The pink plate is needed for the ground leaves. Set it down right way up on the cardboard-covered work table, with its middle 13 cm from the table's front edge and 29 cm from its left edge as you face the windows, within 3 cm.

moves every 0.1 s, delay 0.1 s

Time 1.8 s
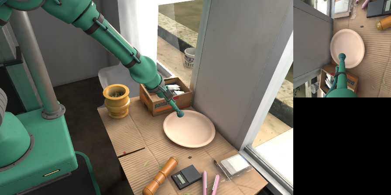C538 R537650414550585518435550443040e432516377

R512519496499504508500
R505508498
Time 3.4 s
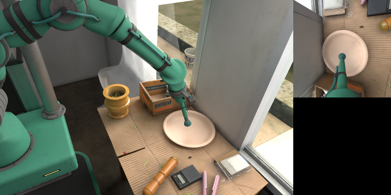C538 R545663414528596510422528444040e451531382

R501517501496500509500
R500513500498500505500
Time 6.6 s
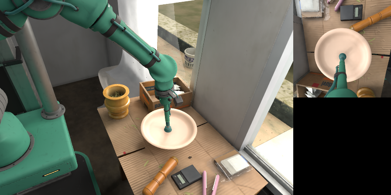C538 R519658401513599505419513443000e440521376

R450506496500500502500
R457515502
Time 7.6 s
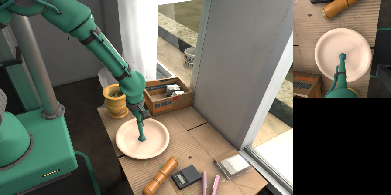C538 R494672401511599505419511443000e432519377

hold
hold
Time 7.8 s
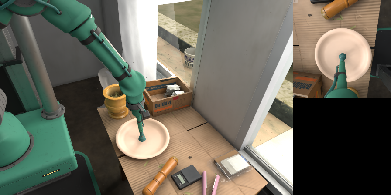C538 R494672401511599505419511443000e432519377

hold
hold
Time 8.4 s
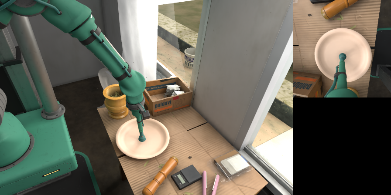C538 R494672401511599505419511443000e432519377

hold
R499501499500500500530
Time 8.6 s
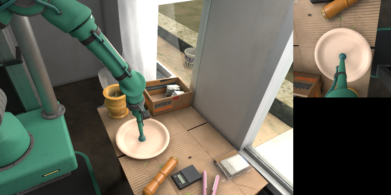C538 R494672401511599505419511443000e432519377

hold
hold
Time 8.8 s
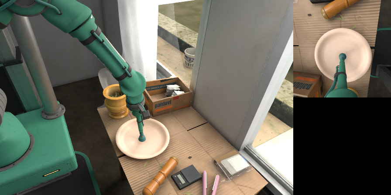C538 R494672401510599505419511443000e432519378

hold
hold
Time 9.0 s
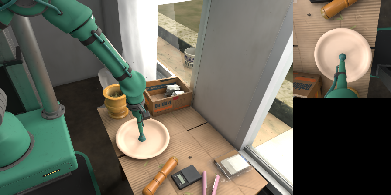C538 R494673401510599505419511443040e432519378

hold
R500498500
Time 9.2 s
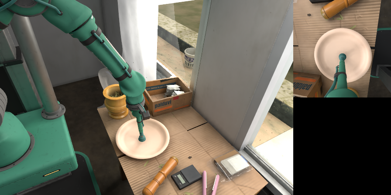C538 R494673401510599505419511443040e432519377

R500491500500500499500
R499481499501500497500
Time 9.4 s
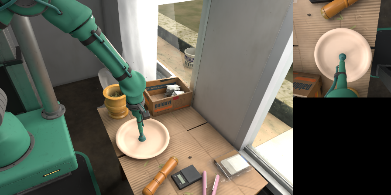C538 R494672401510599505419511443040e432519378

R498471499503500493500
R498466499504500489500
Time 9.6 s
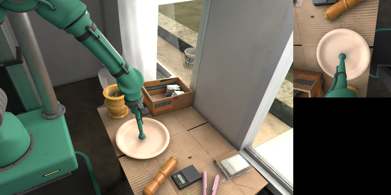C538 R494667401514599506419515443040e429517376

R497464498505500487500
R495464498505500487500
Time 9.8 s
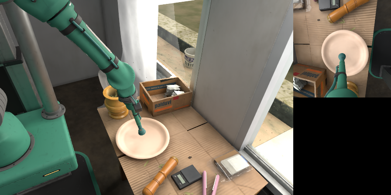C538 R494660401523597509421524443040e421512373

R494463497505500487500
R493464497505500487500
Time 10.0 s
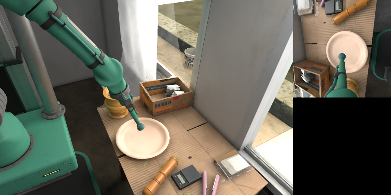C538 R492652401533593513424534445040e411508370

R492466496505500488500
R490470496504500489500
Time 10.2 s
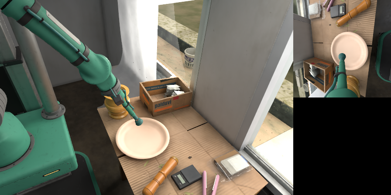C538 R491644400543589516428544446040e400505366

R492478497503500492500
hold
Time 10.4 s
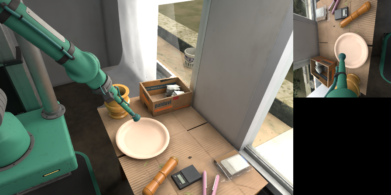C538 R489638399550585519432551448040e390503362

R500498499
R501499500500500500500
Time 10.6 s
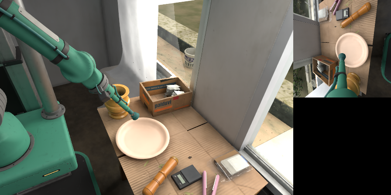C538 R488637399551584519433552448040e387503361

hold
hold
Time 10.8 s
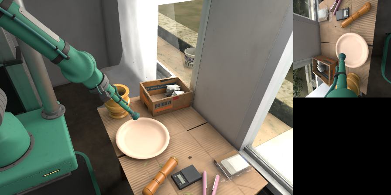C538 R489637399551584519433553448040e387503361

hold
hold
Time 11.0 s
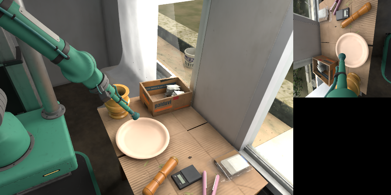C538 R489637399551584519433553448040e387503361

hold
hold
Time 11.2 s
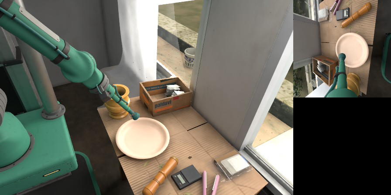C538 R489637399551584519433553448040e387503361

hold
hold
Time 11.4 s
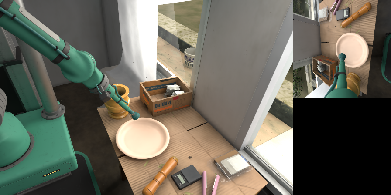C538 R489637399551584519433553448040e387503361

hold
hold
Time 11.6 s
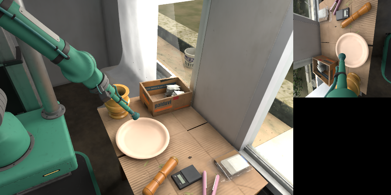C538 R489637399551584519433553448040e387503361

R499499499
hold
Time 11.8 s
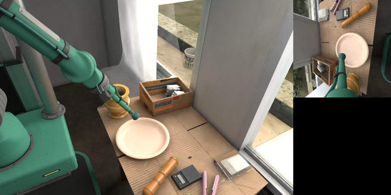C538 R489637399551584519433553448040e387503361

hold
hold
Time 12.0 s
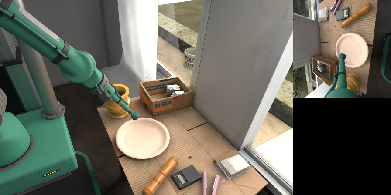C538 R488636399551584519433553448040e387503361

hold
hold
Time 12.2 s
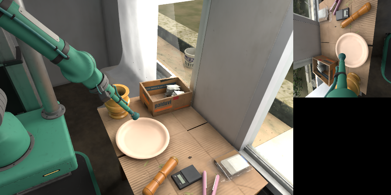C538 R488636399551584519433553448040e387503361

hold
hold
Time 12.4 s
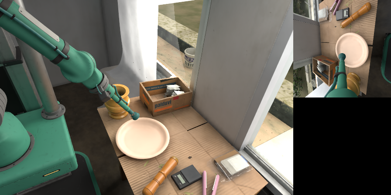C538 R488636399551584519433553448040e387503361

hold
hold
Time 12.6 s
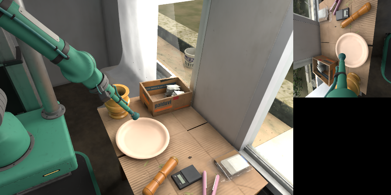C538 R488636399551584519433553448040e387503361

hold
hold
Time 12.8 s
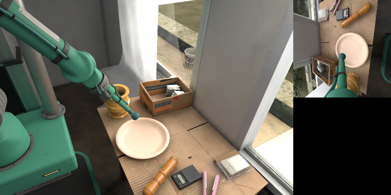C538 R488636399551584519433553448040e387503361

hold
hold
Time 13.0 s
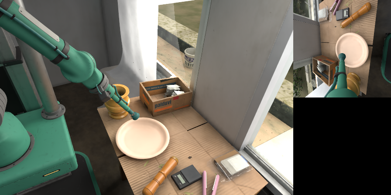C538 R488636399551584519433553448040e387503361

hold
hold
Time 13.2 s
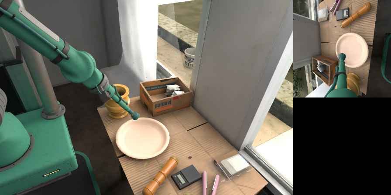C538 R488636399551584519433553448040e387503361

hold
hold
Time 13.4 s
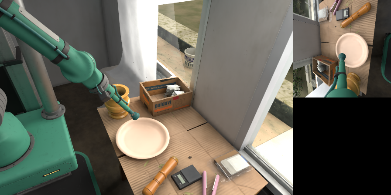C538 R488636399551584519433553448040e387503361

hold
hold
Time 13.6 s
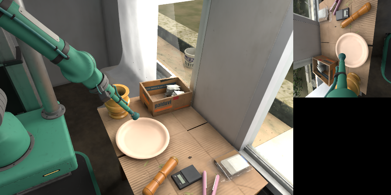C538 R488636399551584519433553448040e387503361

done
